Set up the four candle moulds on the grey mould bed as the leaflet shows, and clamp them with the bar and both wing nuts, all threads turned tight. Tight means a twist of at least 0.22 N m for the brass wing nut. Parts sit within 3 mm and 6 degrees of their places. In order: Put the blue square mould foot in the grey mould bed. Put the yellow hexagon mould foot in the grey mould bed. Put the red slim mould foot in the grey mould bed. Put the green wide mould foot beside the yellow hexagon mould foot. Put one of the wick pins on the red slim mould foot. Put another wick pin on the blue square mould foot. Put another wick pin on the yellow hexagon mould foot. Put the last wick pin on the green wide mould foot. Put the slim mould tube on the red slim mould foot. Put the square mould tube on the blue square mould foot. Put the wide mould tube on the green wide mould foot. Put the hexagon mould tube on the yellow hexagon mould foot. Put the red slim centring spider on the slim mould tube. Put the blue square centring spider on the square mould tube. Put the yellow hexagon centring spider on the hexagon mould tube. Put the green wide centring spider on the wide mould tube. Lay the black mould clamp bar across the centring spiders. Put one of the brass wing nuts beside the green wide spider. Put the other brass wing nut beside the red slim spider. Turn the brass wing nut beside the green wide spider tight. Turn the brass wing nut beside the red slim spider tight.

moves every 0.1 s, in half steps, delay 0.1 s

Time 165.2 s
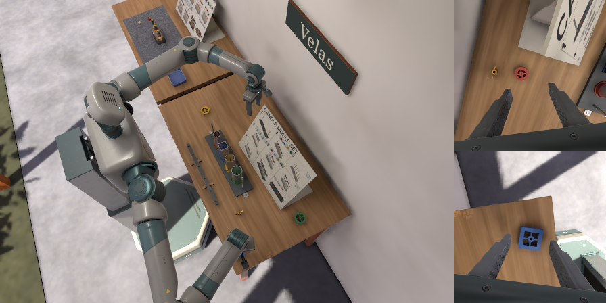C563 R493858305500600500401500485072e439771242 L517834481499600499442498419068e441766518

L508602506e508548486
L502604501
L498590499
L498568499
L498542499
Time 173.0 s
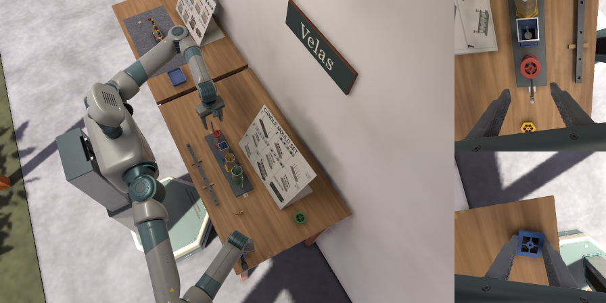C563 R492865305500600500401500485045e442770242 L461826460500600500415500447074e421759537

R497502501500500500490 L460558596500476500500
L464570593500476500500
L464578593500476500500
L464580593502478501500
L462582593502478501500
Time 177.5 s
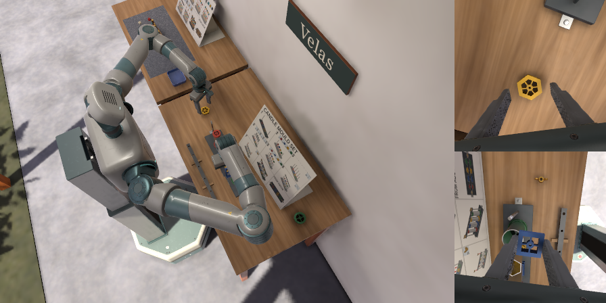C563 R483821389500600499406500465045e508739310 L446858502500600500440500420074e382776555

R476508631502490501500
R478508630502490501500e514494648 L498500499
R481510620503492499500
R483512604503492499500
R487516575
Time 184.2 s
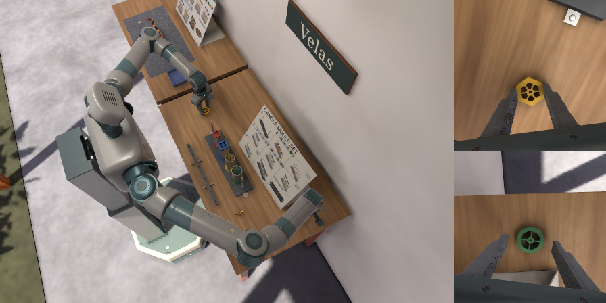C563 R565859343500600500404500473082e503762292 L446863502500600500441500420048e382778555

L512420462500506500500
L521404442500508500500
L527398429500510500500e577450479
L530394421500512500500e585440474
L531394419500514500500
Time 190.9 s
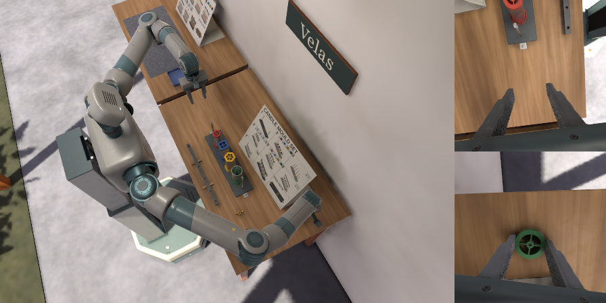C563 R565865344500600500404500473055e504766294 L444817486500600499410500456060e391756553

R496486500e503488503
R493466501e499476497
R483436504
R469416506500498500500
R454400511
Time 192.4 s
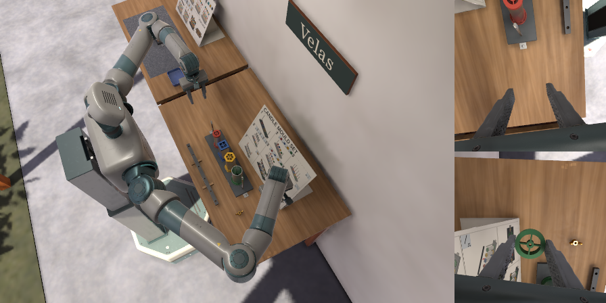C563 R529827357501600500406501466055e494750280 L444817486500600500410500456060e392756553

R395464581501492503500
R399470587501492503500
R403478593501492503500
R408488597501492503500
R413498600501492503500e546468605
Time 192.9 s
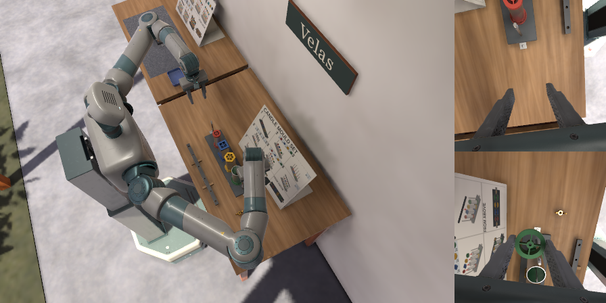C563 R508820374501600499408501461055e500743290 L444817486500600500410500456060e392756553

R426512590
R441526577500494500500
R460534552 L498500499
R475534533
R487524514
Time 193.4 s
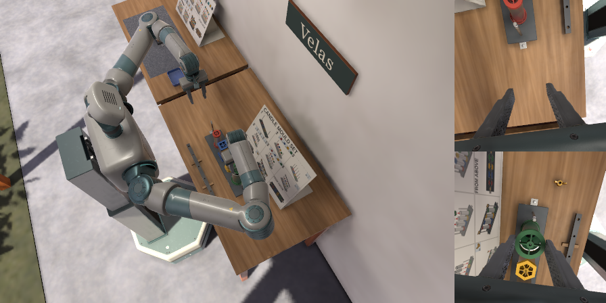C563 R492823393501600499410500456055e509740313 L444817487500600500410500456060e392756553

R494512504502500501500
hold
hold
R497512501
R497522501
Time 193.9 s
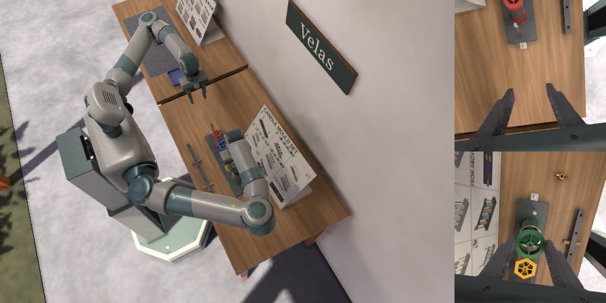C563 R492825394500600500410500456055e510741313 L444817486500600500410500456060e392756553

R497528501
R497526501
R496524498
R496524498
R498524499
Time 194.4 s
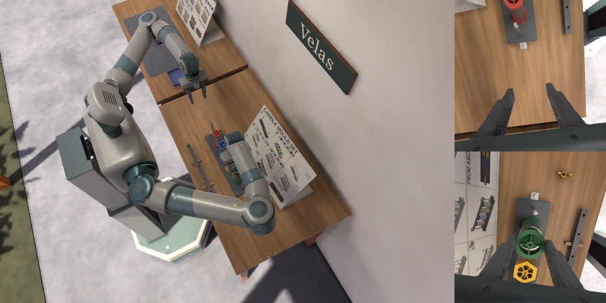C563 R491830395500600500410500456055e511744314 L444817487500600500410500456060e392756553

R498524499
R498524499
R498522499
hold
R498508499
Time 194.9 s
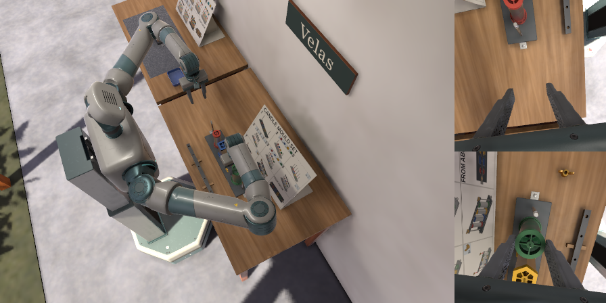C563 R491835395500600500410500456055e512747315 L444817487500600500410500456060e392756553

hold
hold
R498502499500500500515 L499504482500500500484
R499500497 L499506462
R500488496e497486497 L498510434
R502474490e493476491 L499514412
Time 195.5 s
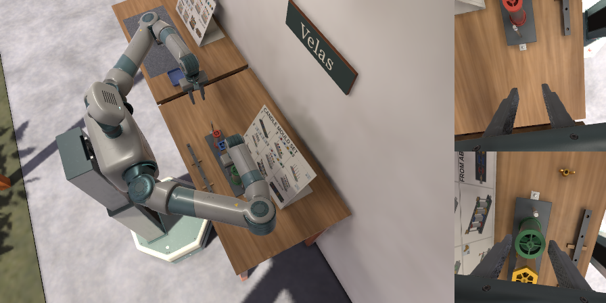C563 R491835395500600500410500456070e512748315 L444817484500600500410500456044e394756552

R508460477 L499516391
R516458459500500500490 L500520378e618494433
R527462433 L501528372
R536470411 L501536372
R542476398 L499550377
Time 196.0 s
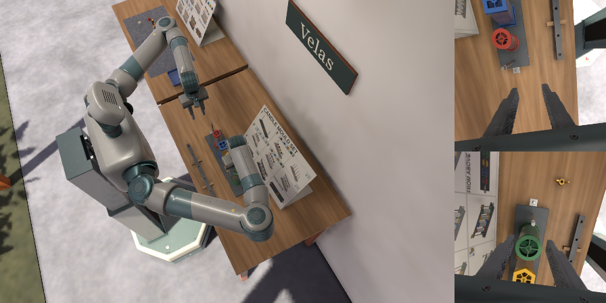C563 R494828389500600500410500456060e508743307 L444821462500600500410500456044e416755541

R545478391500500500500 L498562384
R548478390e435514389 L498572388
R548476390e432512396 L499576391
R545476391 L499576391
R544476393 L499574393
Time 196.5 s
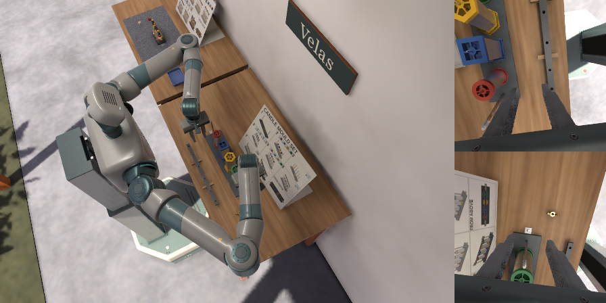C563 R504823366499600501410500456060e495746281 L445834436499600500410500456044e439764520

R540480402 L499574393
R534484417 L498572394
R524488439 L498568403
R516490459 L499560417
R508494477 L499546436
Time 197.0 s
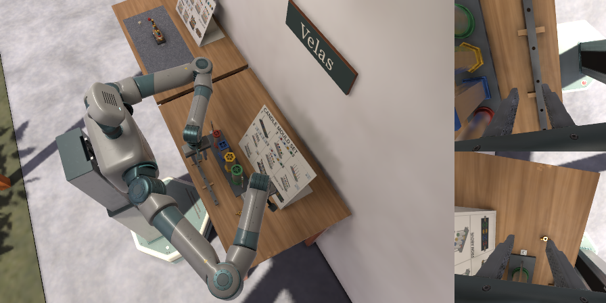C563 R514818344499600501410500456060e481752265 L445851411499600500410500456044e454780493

L498532455
L500516476
L498508490
L498504499500500500500
L497502501
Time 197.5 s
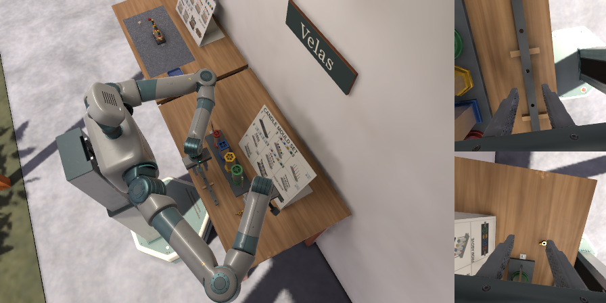C563 R515817342500600500410500456060e480753265 L445856403500600500410500456044e456784487

hold
L497502501
L497508503
L493514506
L493520506
L495522507
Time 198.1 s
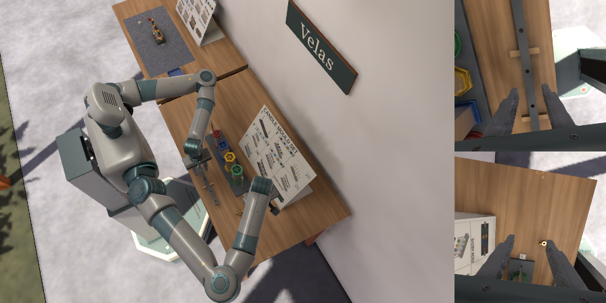C563 R515817342500600500410500456060e480753265 L445858404499600500410500456044e455785488

L497524503
L497526501
L497520501
L497514501499500497460
L497506501499500497460
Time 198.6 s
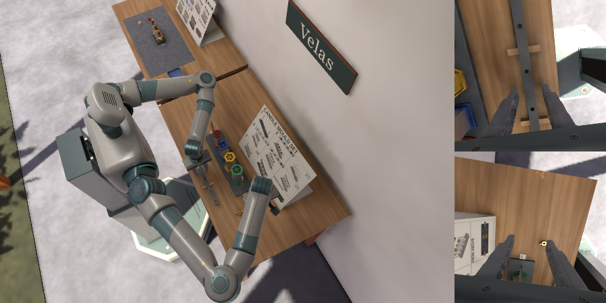C563 R515817342500600500410500456060e480753265 L445862404499600500410500456044e454788488

L497504501500500500460
L498502499500500500483
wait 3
L497502501
hold
hold
L499486502
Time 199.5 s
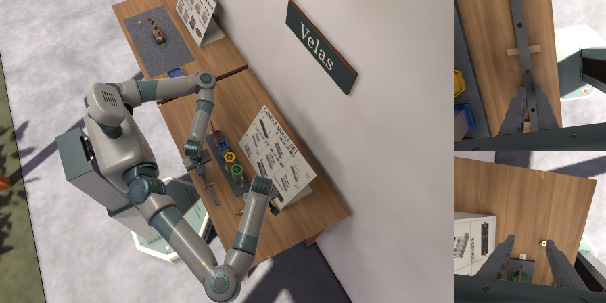C563 R515817342500600500410500456060e480753265 L445863404500600500410500456017e454788488

L503466503
L518440510
L531422518
L550408526
L563402531
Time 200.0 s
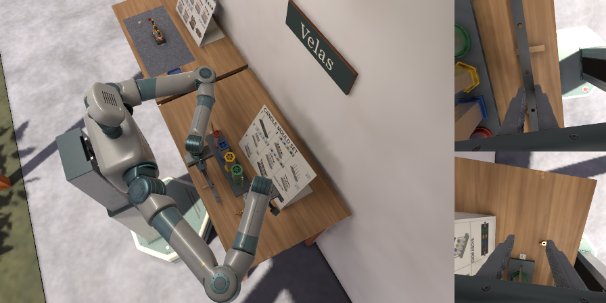C563 R515817342500600500410500456060e480753265 L449852406500600500410500456017e455782490

L570398535
L574398536
L575400537
L577404538
L575422537
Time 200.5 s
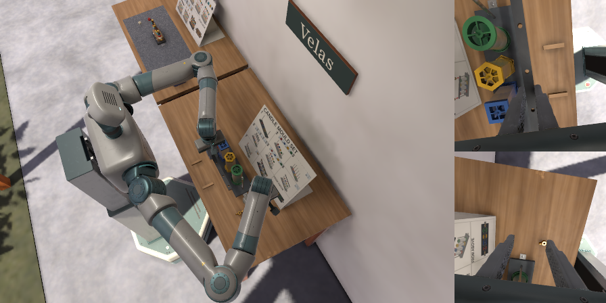C563 R515817342500600500410500456060e480753265 L466828414500600500410500456017e453763498

L572442535
L559472530
L544490524
L524502515
hold
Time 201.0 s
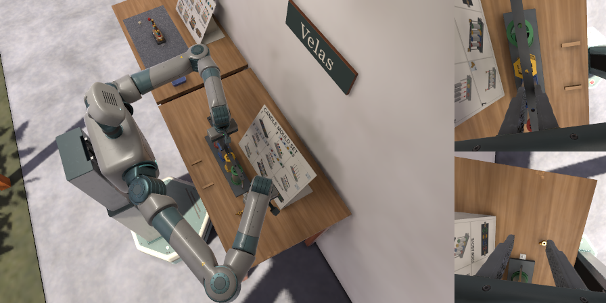C563 R515817342500600500410500456060e480753264 L479821420500600500410500456017e452758501

hold
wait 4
L496500500
hold
hold
hold
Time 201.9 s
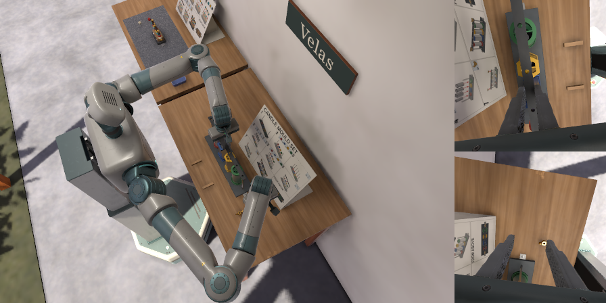C563 R515817342500600500410500456060e480753264 L479821420500600500410500456017e452758501

L495506502
L494514504
L494522504
L495526502
L496526500
L496528500
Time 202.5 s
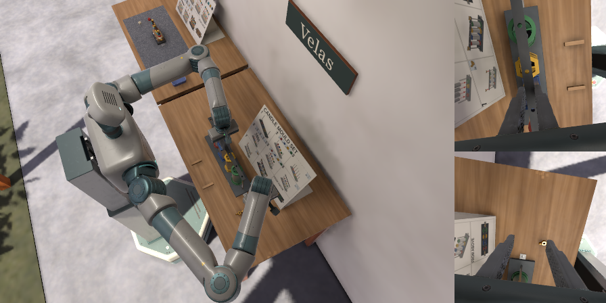C563 R515817342500600500410500456060e480753264 L479824421500600500410500456017e452760501

L497528501
L497526501
L497518501
L497510501
hold
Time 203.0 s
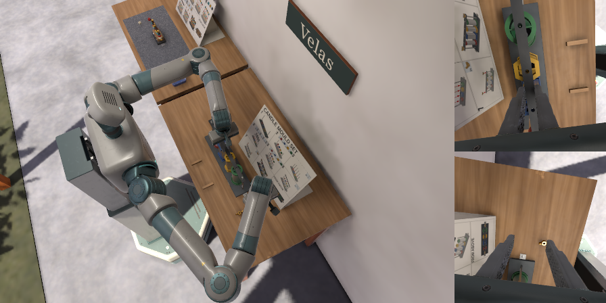C563 R514817342500600500410500456060e480753264 L479830421500600500410500456017e452764501

L497508501500498500500
L497510501
hold
L497510501500502500500e501500498
Le501498498
L497512501
L497514501
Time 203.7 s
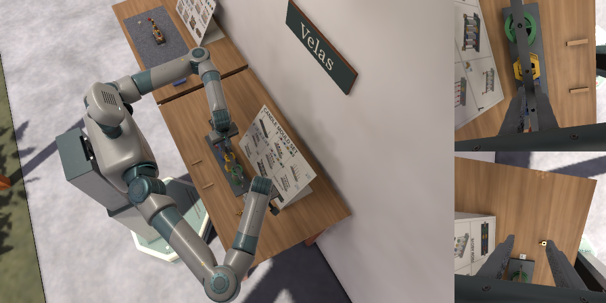C563 R514817342500600500410500456060e480752265 L479830421500600500410500456017e452763501

L497518501499500502500
L497522501
hold
hold
L497516501
